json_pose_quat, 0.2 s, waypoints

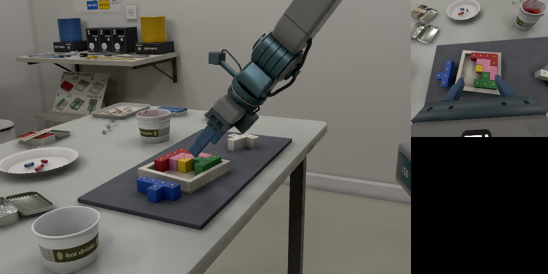R 568 -30 85, 59 -24 -77, -37 -93 0, 71. Camera 491 782 344, 9 -95 -29, -100 -8 -3
{"arm": {"position": [0.568, -0.030, 0.085], "rotation": [0.066, 0.924, -0.175, 0.334], "gripper": 0.071}}

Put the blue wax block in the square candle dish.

{"arm": {"position": [0.579, -0.022, 0.094], "rotation": [0.028, 0.951, -0.088, 0.297]}}
